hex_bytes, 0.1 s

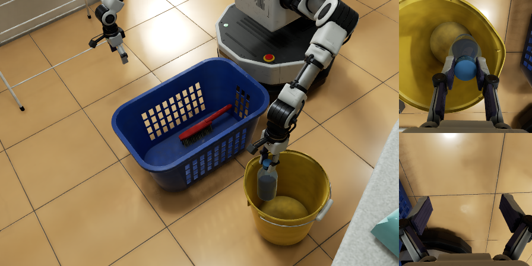R -478 1172 1415, 0 100 0, -57 0 82, 96. L 98 1131 774, -18 98 -11, -53 -1 85, 30. Camera 1467, -8 77 63, 99 11 0

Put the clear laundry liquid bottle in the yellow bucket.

8008008008008008000007BF7DF90E800800800FFF
